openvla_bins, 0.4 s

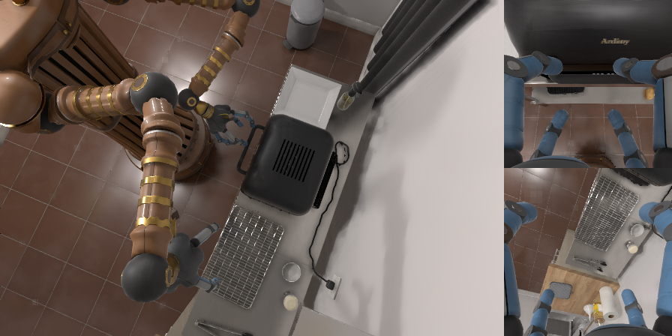R -169 233 787, 4 16 99, 72 68 -14, 178, tips 0 -99 179, 99 0 179, 0 99 179, -99 0 179. L -45 -152 1287, 69 38 61, 17 74 -65, 100, tips 0 60 179, 60 0 179, 0 -60 179, -60 0 179. Camera 1411, -1 -16 -99

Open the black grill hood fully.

134 122 145 128 140 131 199 128 135 128 116 128 128 128 116 128 140 128 128 152 141 150 128 126 128 111 128 122 128 123 128 128 128 133 128 133 128 128
